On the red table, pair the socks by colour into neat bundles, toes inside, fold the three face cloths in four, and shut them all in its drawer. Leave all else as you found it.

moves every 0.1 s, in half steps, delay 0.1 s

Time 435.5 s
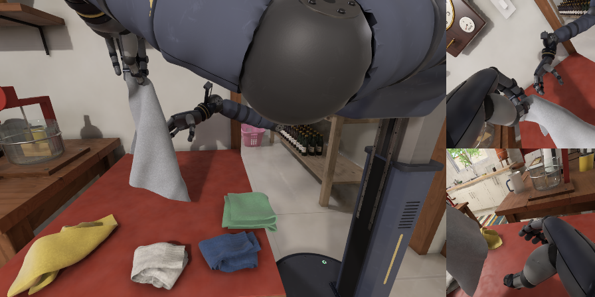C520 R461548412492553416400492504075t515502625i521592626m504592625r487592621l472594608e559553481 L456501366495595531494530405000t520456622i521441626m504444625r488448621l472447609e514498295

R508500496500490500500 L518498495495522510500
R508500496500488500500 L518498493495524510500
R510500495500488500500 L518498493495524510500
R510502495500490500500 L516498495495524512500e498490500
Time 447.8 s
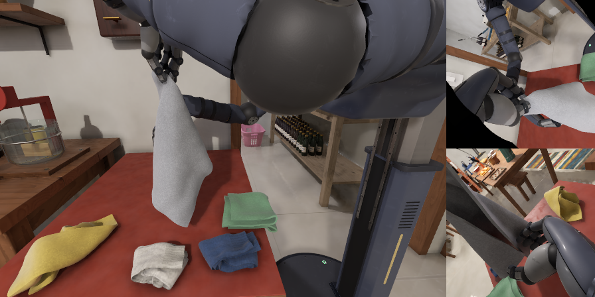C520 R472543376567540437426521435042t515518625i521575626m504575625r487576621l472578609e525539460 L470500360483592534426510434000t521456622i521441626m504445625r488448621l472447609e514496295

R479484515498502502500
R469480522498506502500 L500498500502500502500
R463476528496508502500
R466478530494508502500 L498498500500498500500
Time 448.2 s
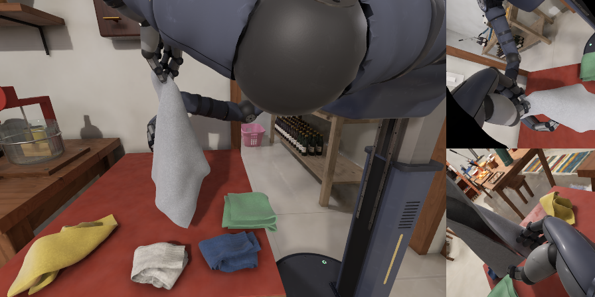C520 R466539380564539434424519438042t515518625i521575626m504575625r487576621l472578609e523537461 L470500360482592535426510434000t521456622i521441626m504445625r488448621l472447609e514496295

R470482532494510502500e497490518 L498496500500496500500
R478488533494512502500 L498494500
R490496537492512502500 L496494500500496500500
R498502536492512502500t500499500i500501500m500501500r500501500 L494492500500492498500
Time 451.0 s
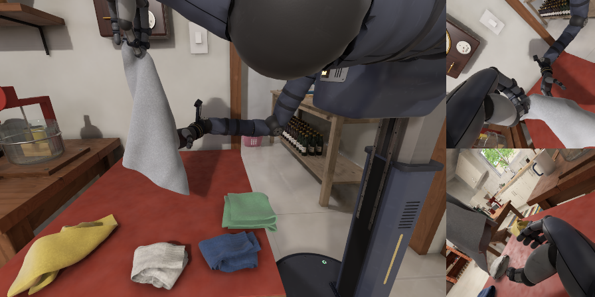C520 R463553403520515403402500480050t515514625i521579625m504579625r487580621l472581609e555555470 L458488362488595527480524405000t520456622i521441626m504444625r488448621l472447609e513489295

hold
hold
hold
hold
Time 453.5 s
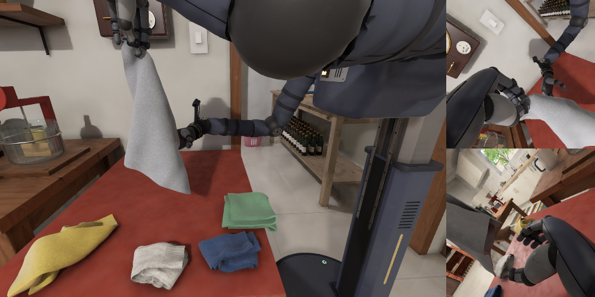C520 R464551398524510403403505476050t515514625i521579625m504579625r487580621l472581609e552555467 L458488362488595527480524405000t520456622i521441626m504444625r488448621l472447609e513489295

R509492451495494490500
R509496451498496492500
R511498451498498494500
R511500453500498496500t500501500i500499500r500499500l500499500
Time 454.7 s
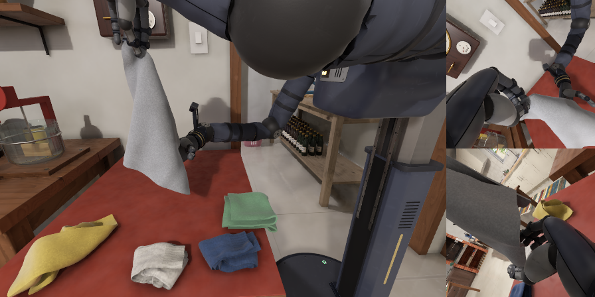C520 R471550369529503404405514471043t515518624i521576626m504577625r487577621l472580609e549555462 L458488362488595527480524405000t520456622i521441626m504444625r488448621l472447609e513489295

hold
hold
hold
R500500500
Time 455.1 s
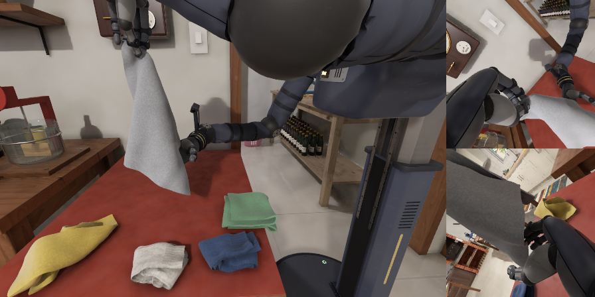C520 R472551367529503404405514471044t515517624i521576626m504577625r487577621l472580609e549555462 L458488362488595527480524405000t520456622i521441626m504444625r488448621l472447609e513489295

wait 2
Rt500505500i500495500m500495500r500495500l500495500
hold
Rt500505500i500495500l500495500
Rt500505499m500499500r500498500
Rt500501500m500499500
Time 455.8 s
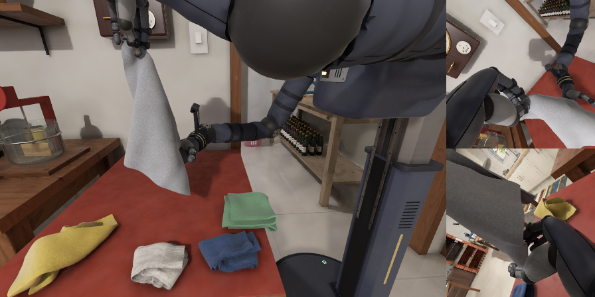C520 R472551367529503404405514471035t515522624i521571626m504572625r487572621l472574609e549555462 L458488362488595527480524405000t520456622i521441626m504444625r488448621l472447609e513489295

Rt500504499i500497499m500499500
Rt500500501i500497500m500498500r500498500l501497500
Rt500503500i500495500m500496500r500496500l501495500
Rt500503500m500496500l500495500
Rt500501500i500499500m500498500r500496500
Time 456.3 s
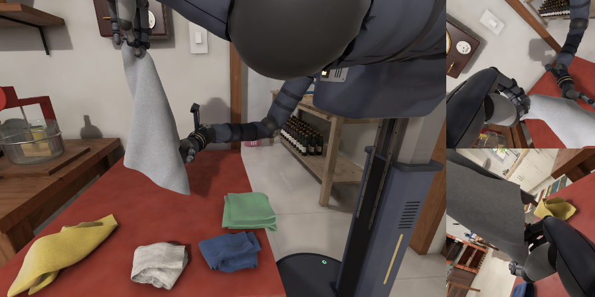C520 R472551367529503404405514471028t515525624i521567625m504569625r487569621l473570609e549555462 L458488362488595527480524405000t520456622i521441626m504444625r488448621l472447609e513489295

Rt501508499i500497499m500499500
Rt500501500i500499500m500498500
Rt500504499i500497500m500499500
Rt499498500i500501500m500499500
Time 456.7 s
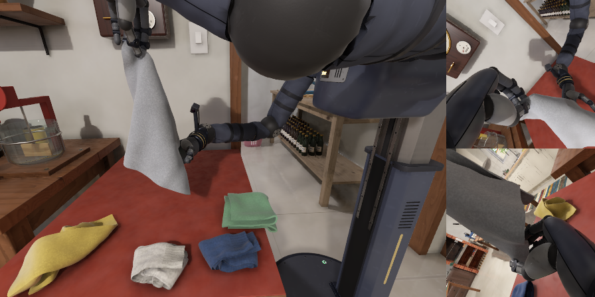C520 R472551367529503404405514471021t516530624i521564625m504566625r487566621l472568609e549555462 L458488362488595527480524405000t520456622i521441626m504444625r488448621l472447609e513489295

Rt500503500i500499500r500495500l500494500
Rt500500501i500498500m500498500r500498500l500497500
Rt500503500i500496500m500496500r500496500l501495500
Rt500503500i500496500m500496500
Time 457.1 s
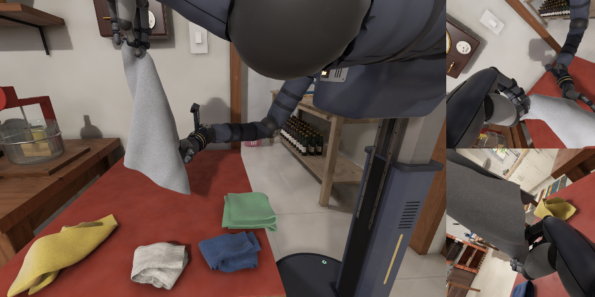C520 R472551367529503404405514471017t515531624i521562625m504564625r487563621l472564609e549555462 L458488362488595527480524405000t520456622i521441626m504444625r488448621l472447609e513489295

Rt500503500m500496500
Rt500507498i500497499m500499499r500496500l500496500
Rt500501500i500499500m500498500r500499500l499500500
Rt500504499i500497500r500495500l500496500
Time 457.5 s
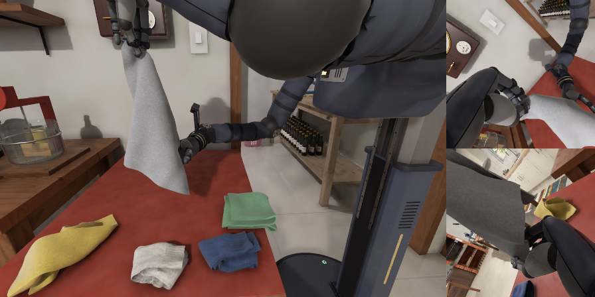C520 R472551367529503404405514471008t515536623i521559625m504561624r487559621l472561609e549555462 L458488362488595527480524405000t520456622i521441626m504444625r488448621l472447609e513489295

Rt501510497i500494498m500497499
Rt502518493i499490496m500495498l500496500
Rt502516494i499491497m500495498r500498500
hold
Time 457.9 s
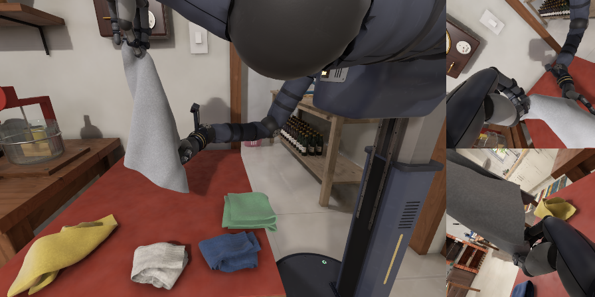C520 R472551367529503404405514471000t516541622i520556624m504557623r487556621l472557609e549555462 L458488362488595527480524405000t520456622i521441626m504444625r488448621l472447609e513489295

Rr500499500l500499500
Rt502514494i500490496m500498499r500498500l500498500
Rt502515494m500497499
hold
hold
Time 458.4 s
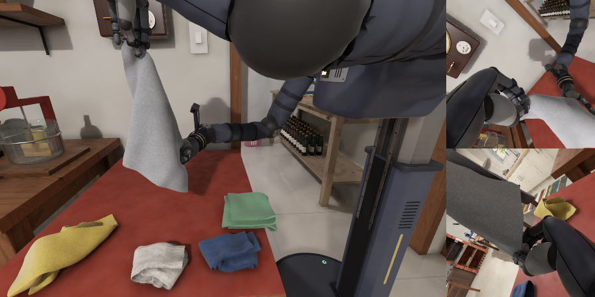C520 R472551367529503404405514471000t516541622i521556625m504556623r487553621l472555609e549555462 L458488362488595527480524405000t520456622i521441626m504444625r488448621l472447609e513489295

Rr500499500
hold
hold
hold
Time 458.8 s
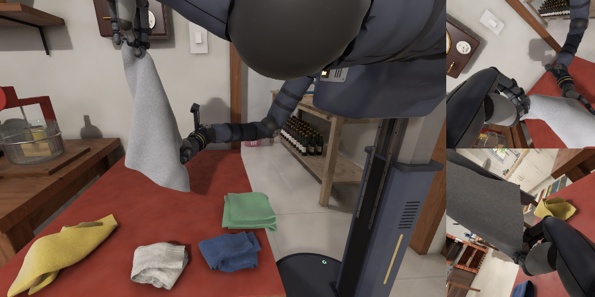C520 R472551367529503404405514471000t516542622i521557625m504556623r487553621l472555609e549555462 L458488362488595527480524405000t520456622i521441626m504444625r488448621l472447609e513489295

hold
Re504504492
R500498500e513510473
Re522516457
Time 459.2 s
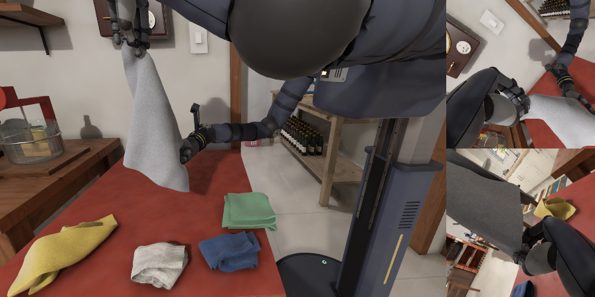C520 R472551368529504404405514471000t516542622i521557625m504556623r487552621l472555609e550556460 L458488362488595527480524405000t520456622i521441626m504444625r488448621l472447609e513489295

Re523516449
Re519514453
hold
hold
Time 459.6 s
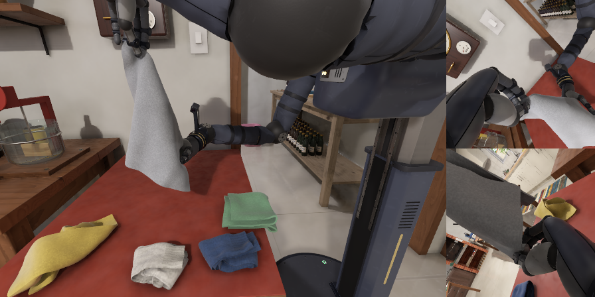C520 R472550367529503404405514471000t516542622i521557625m504556623r487552621l472555609e554559451 L458488362488595527480524405000t520456622i521441626m504444625r488448621l472447609e513489295

hold
hold
hold
hold
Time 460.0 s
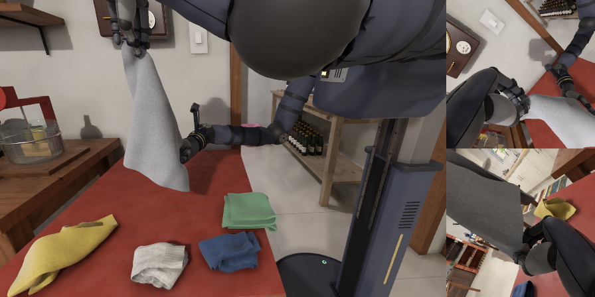C520 R472550367529503404405514471000t516542622i521557625m504556623r487552621l472555609e554559451 L458488362488595527480524405000t520456622i521441626m504444625r488448621l472447609e513489295

R500498504502500502500 L500500496500498500500
R496496508506500504500e489494521 L500502492500492498500
R493490514513500509500e478486541 L499506484500486496500
R489486523517500513500e471480554 L497508476500480496500
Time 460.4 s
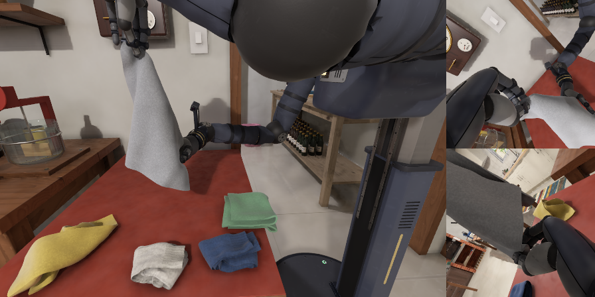C520 R471550369529509405405512472000t516542622i521557625m504556623r487552621l472555609e552557456 L458488360487596526485524404000t520457622i521441626m504444625r488448621l472447609e514490293

R488484529523500517500e471480552 L496512470502474496500
R484482531525502519500l500499500e474480541 L496514468502470494500
R484478529525502519500 L498518468504468494500
R483478527527502519500 L498518468504468494500
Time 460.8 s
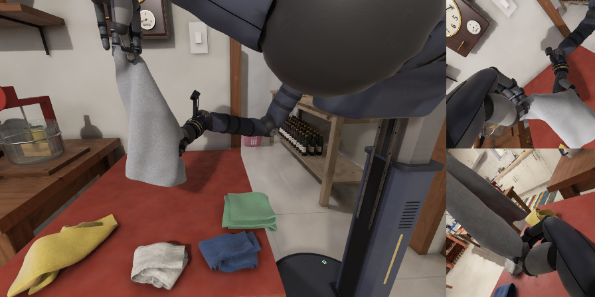C520 R468547375526529408403505474000t516542622i521557625m504556624r487552621l472554609e546553465 L457491354486596525507526404000t519457622i521441626m504444625r488448621l472447609e519493285

R485480527527504519500 L498520470504468496500
R485480527525504519500 L498520472504468496500
R483480525525504519500 L501524474504468496500
R483478523525504521500 L501526476504468496500
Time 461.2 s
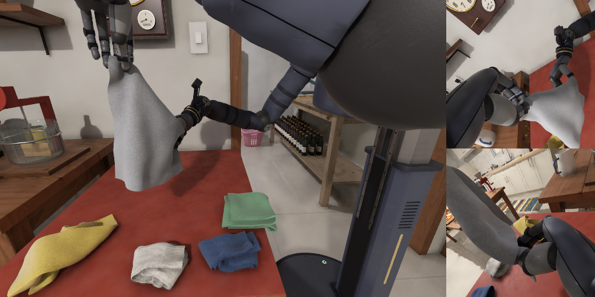C520 R465544380519547414403497477000t516542622i521557625m504556624r487552621l472554609e543550470 L456495348484596524527528408000t519457622i521441626m504444625r488448621l472447609e524495280

R483480523525504519500 L501528476506468498500
R483480523525504519500 L501530474506470498500e542510466
R483480521525506519500 L501534474506468498500
R483480519525506519500 L501536478506468500500
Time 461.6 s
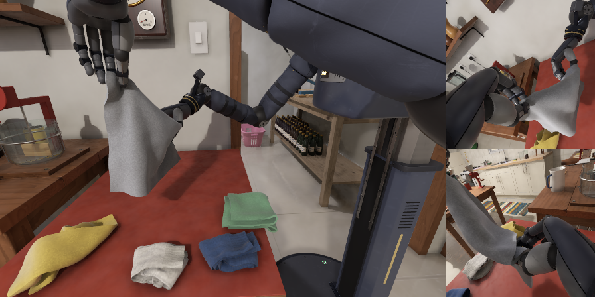C520 R460540386507566425403487479000t516542622i521557625m504556624r487552621l472554609e537545474 L456502342480595523551530420000t519457622i521441626m504443625r488448621l472447609e535499271

R483480517525506517500 L501536482506468500500
R483480517525508517500 L501534484506468500500
R483480515523508517500 L501534490506470500500
R485480511523506517500 L502534494506470500500
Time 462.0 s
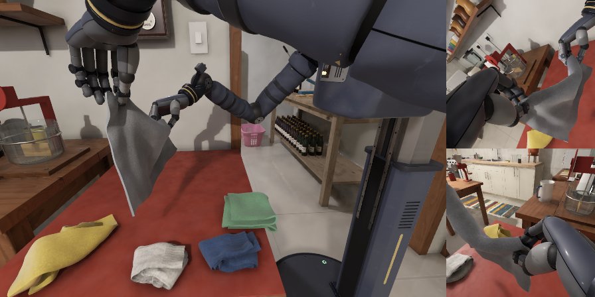C520 R456536390495579438404478481000t516542622i521557625m504556624r487552621l472554609e533541475 L456510339475594522568534435000t518457622i521441626m504443625r488448621l472447609e542501266

R484480509523506517500i499489496 L502532496506470498500
R484480507523508517500 L502532498508470498500
R484480507523508517500 L504534500508470498500
R484480505523508517500m500497499 L504532498508470500500
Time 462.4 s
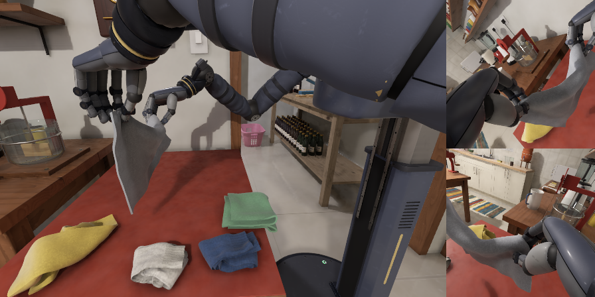C520 R452532393482587453406470481000t516542622i520557625m504556624r487552621l472554609e529538474 L456517338472593522581535454000t518457622i521441626m504443625r488448621l472447609e546504265

R484480505523508517500 L504532498508470500500
R486480503521508515500 L504532500508470500500
R488484501519508513500i500488496 L504528500508474500500
R488486499517508511500 L504524500508478500500
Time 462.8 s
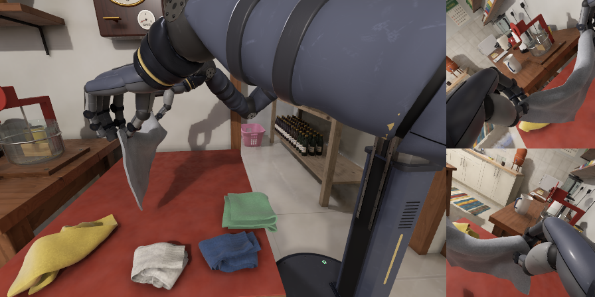C520 R448528394470590469409463482000t516542622i520557625m504555624r487552621l472554609e525535471 L457524338467592521589537474000t517457622i521441626m504443625r488448621l472447609e549508265

R492490500511506509500t501515494 L504518500506484500500
R496494500506504506500r500499500 L502510502502490500500
R498498500 L500504502
Rm500497499l501499500
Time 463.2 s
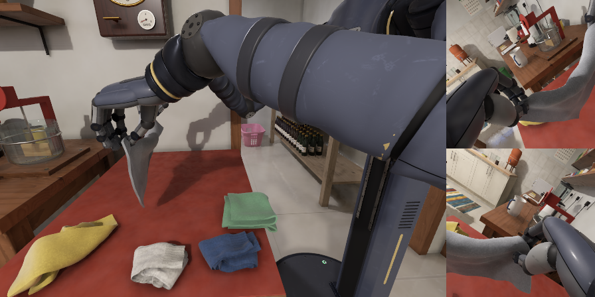C520 R447527394465590475410460482000t516542622i521557625m504555624r487552621l472554609e524534470 L457526338466592520591538482000t517457622i521441626m504443625r488448621l472447609e549511266

hold
hold
Ri499487496m501496499
hold
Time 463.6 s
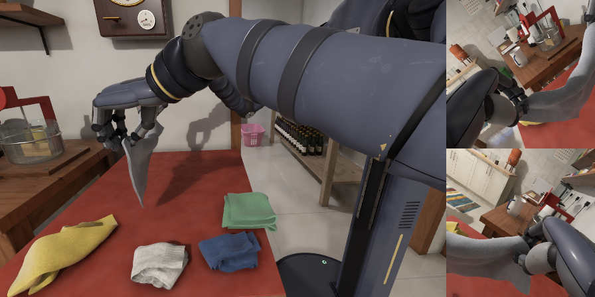C520 R447527394465590475410460482000t516542623i521557625m504555624r487551621l473553609e524534470 L457526338466592520591538482000t517457622i521441626m504443625r488448621l472447609e549511266

Rt501516493r500499500
Ri500487495m500496498l500499500
Rt502517493
hold
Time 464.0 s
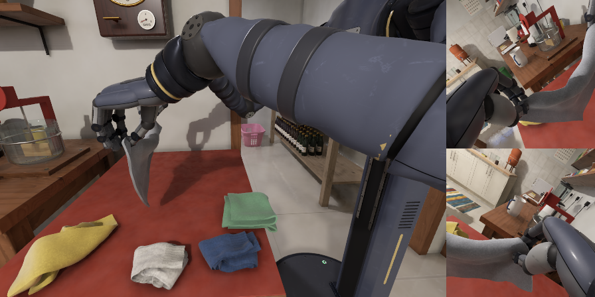C520 R447527394465590475410460482000t516542623i521556626m504554625r487551621l473552609e524534470 L457526338466592520591538482000t517457622i521441626m504443625r488448621l472447609e549511266

hold
hold
hold
hold
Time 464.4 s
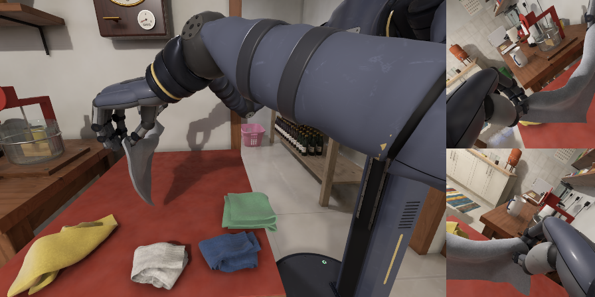C520 R447527394465590475410460482000t517542623i522556626m504554624r487551621l473552609e524534470 L457526338466592520591538482000t517457622i521441626m504443625r488448621l472447609e549511266

hold
hold
hold
hold
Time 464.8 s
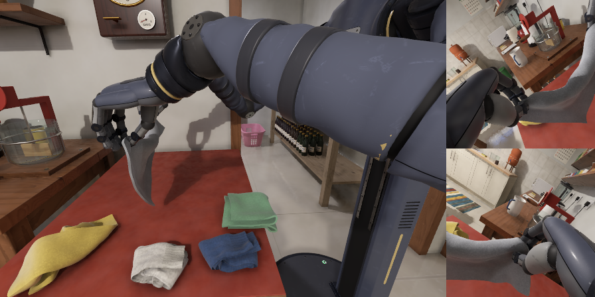C520 R447527394465590475410460482000t517542623i522556626m504554624r487551621l473552609e524534470 L457526338466592520591538482000t517457622i521441626m504443625r488448621l472447609e549511266

hold
hold
hold
hold
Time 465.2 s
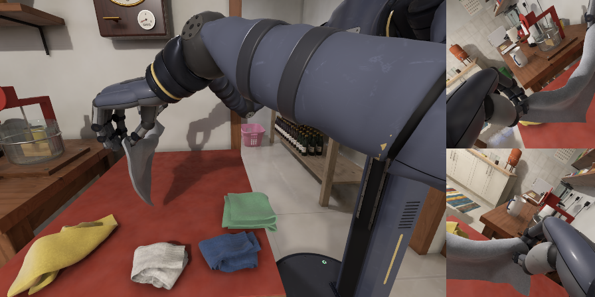C520 R447527394465590475410460482000t517542623i522556626m504554624r487551621l473552609e524534470 L457526338466592520591538482000t517457622i521441626m504443625r488448621l472447609e549511266

hold
R500498500e503510490
Re514528465 Le500494496
Re525542445
Re528544434
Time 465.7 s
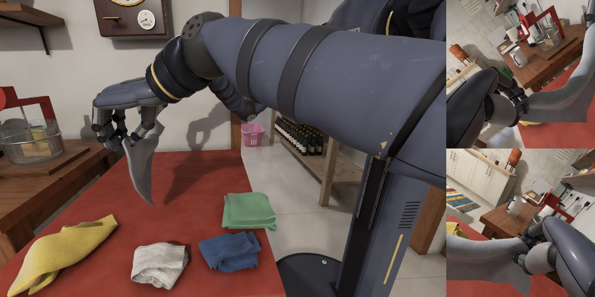C520 R447527394465590475410460482000t517542623i522556626m504554624r487551621l473552609e526539463 L457526338466592520591538482000t517457622i521441626m504443625r488448621l472447609e549510265

Re530540430
Re530536426
Re525526439 L500498500
hold
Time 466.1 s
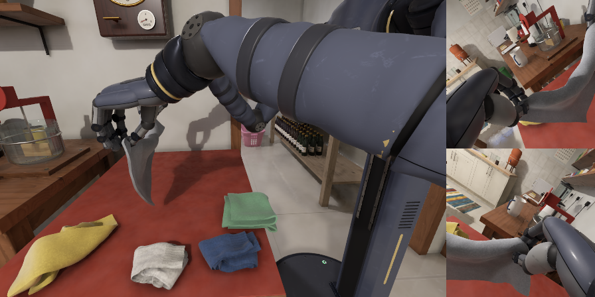C520 R447527394465590475410460482000t517542623i522556626m504554624r487551621l473552609e532547449 L457526338466592520591538482000t517457622i521441626m504443625r488448621l472447609e549510265

hold
hold
hold
hold
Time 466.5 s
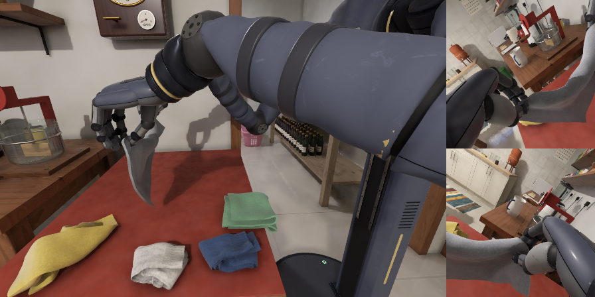C520 R447527394465590475410460482000t517542623i522556626m504554624r487551621l473552609e532547448 L457526338466592520591538482000t517457622i521441626m504443625r488448621l472447609e549510265

hold
R496500504502500500500 L498500502
R490500509e491492519 L496500508502498500500
R481500517502502502500e484484535 L491500515
R473500525504502502500e479478547 L487500521500496502500
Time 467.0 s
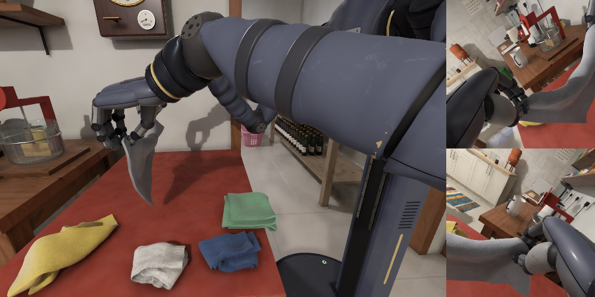C520 R445527395465590476410460482000t517542623i522556626m504554624r487551621l473552609e531546450 L457526339466592521591538483000t517457622i521441626m504443625r488448621l472447609e548511266

R466500532506502502500e475472549 L485500527500494504500
R462500536506502504500e477470549 L484502533500492504500
R462498536504502504500e484476537 L484502535500492502500
R462498536502502504500e487482525 L484502537500492502500
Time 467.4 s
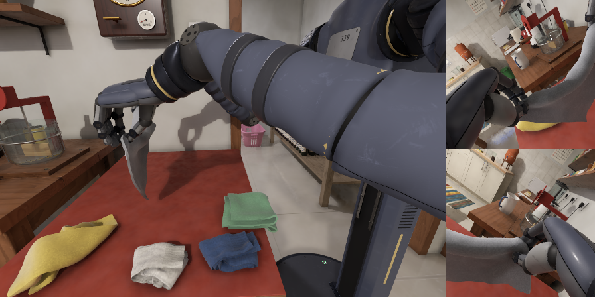C520 R437527403462591481411459482000t517542623i522556626m504554624r487551621l473552609e526539461 L453527346463591519591540488000t517457622i521441626m504443625r488448621l472447609e542515272

R460498536e491486517 L486502539500492502500
R460500536502500502500 L486502541500490502500
R458504538502496502500 L484504543500488500500
R456508540500490504500 L485510549500486500500
